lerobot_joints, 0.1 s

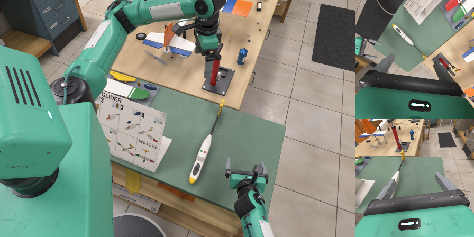R joints 75 21 -106 96 15 -12 -122, 597 141 221, 34 83 -44, 94 -35 6, 110. L joints 89 70 -61 114 102 -115 47, 477 399 505, 0 0 -100, 0 100 0, 110. Torso joints 828. Base. Camera 275 -209 1065, 11 57 -81, 98 -19 0
{"right_j1.pos": 75.2, "right_j2.pos": 21.3, "right_j3.pos": -106.4, "right_j4.pos": 95.7, "right_j5.pos": 15.1, "right_j6.pos": -12.2, "right_j7.pos": -121.5, "right_grip.pos": 100, "left_j1.pos": 88.9, "left_j2.pos": 69.7, "left_j3.pos": -61.0, "left_j4.pos": 114.4, "left_j5.pos": 101.5, "left_j6.pos": -115.5, "left_j7.pos": 47.1, "left_grip.pos": 100, "t1.pos": 827.7, "forward.pos": 0.0, "left.pos": 0.0, "turn_left.pos": 0.0}

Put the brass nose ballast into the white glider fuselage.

{"right_j1.pos": 74.1, "right_j2.pos": 21.3, "right_j3.pos": -109.6, "right_j4.pos": 96.2, "right_j5.pos": 20.9, "right_j6.pos": -21.3, "right_j7.pos": -121.2, "right_grip.pos": 100, "left_j1.pos": 88.9, "left_j2.pos": 69.8, "left_j3.pos": -61.0, "left_j4.pos": 114.5, "left_j5.pos": 101.5, "left_j6.pos": -115.5, "left_j7.pos": 47.1, "left_grip.pos": 100, "t1.pos": 827.7, "forward.pos": 0.0, "left.pos": 0.0, "turn_left.pos": 0.0}
